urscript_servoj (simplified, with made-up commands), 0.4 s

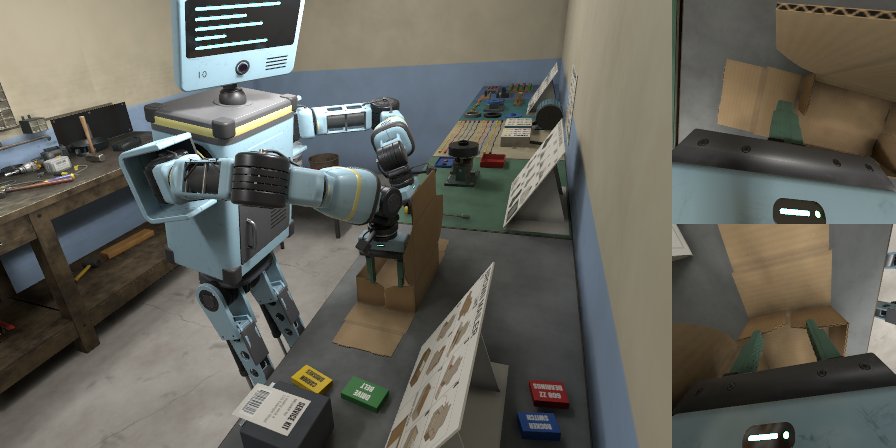R joints 112 21 -119 95 -81 64 -23, 465 -99 965, 2 0 -100, -100 -2 -2, 60. L joints 100 41 -100 114 -115 76 -102, 474 169 996, 35 2 -94, 1 -100 -1, 0. Torso joints 507. Base. Camera 780 -952 1548, -41 81 -42, 90 42 -9
right: servoj([1.9516, 0.3713, -2.0793, 1.6498, -1.4151, 1.1227, -0.3949])
right: rq_move(116)
left: servoj([1.7442, 0.7111, -1.7478, 1.9818, -2.0001, 1.3324, -1.7820])
left: rq_move(255)
set_torso([0.507])
set_base([0.000, 0.000, 0.0000])

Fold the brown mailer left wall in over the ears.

right: servoj([1.9389, 0.3670, -2.0832, 1.6438, -1.4066, 1.1254, -0.4049])
right: rq_move(119)
left: servoj([1.7383, 0.9235, -1.7747, 1.9689, -1.8421, 1.3244, -2.0378])
set_torso([0.506])
set_base([0.000, 0.000, -0.0001])
